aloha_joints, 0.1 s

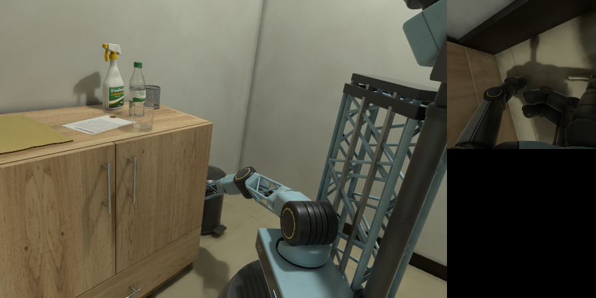R joints 85 100 51 50 -54 26 108, 536 -801 34, 45 -19 -87, -85 -40 -35, 0, tips 0 0 176, 30 128 154, 0 14 133, -30 14 133. Torso joints 8. Camera 470 762 1150, -15 -93 -34, -99 11 12
[1.485, 1.744, 0.886, 0.874, -0.951, 0.460, 1.885, 0.00, 0.000, 0.000, 0.176, 0.030, 0.128, 0.154, 0.000, 0.014, 0.133, -0.030, 0.014, 0.133, 0.008]

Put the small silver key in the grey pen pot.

[1.495, 1.758, 0.911, 0.866, -0.936, 0.473, 1.863, 0.00, 0.000, -0.001, 0.176, 0.030, 0.127, 0.155, 0.000, 0.015, 0.133, -0.030, 0.014, 0.133, 0.008]
